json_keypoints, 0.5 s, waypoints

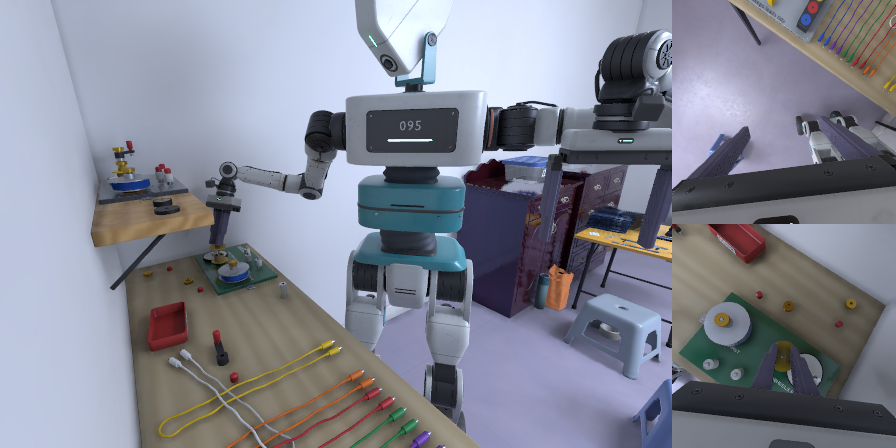R 19 -672 100, 40 -9 -91, -24 -97 0, 24. L 349 311 318, 0 0 -100, 0 -100 0, 128. Base. Camera 935 51 515, -91 -27 -32, -28 96 -3
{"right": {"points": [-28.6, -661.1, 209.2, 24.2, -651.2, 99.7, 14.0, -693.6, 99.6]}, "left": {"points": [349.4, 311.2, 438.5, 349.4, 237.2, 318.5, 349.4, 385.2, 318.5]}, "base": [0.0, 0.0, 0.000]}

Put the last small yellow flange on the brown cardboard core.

{"right": {"points": [-29.1, -661.3, 191.6, 22.7, -655.3, 82.0, 14.3, -689.8, 82.0]}, "left": {"points": [349.5, 311.2, 438.5, 349.5, 237.2, 318.5, 349.4, 385.2, 318.5]}}
